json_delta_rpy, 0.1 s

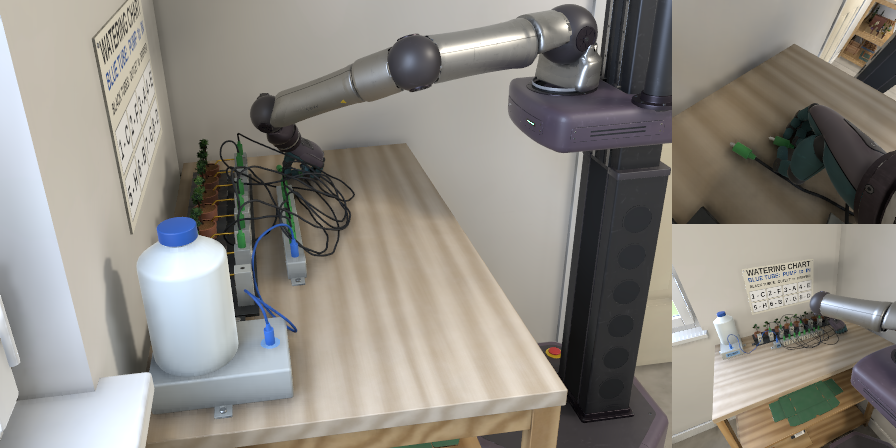R 600 -192 858, 20 -34 -92, -95 -29 -10, 3, tips 18 33 107, 18 60 108, 7 43 74, -10 40 67, -21 39 60. Base. Camera 682 1354 1493, -9 -89 -44, -99 13 -5

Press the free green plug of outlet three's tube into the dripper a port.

{"arm": {"grip": 0.01, "thumb": {"thumb_x": 0.0, "thumb_y": -1.2, "thumb_z": 0.1}}}
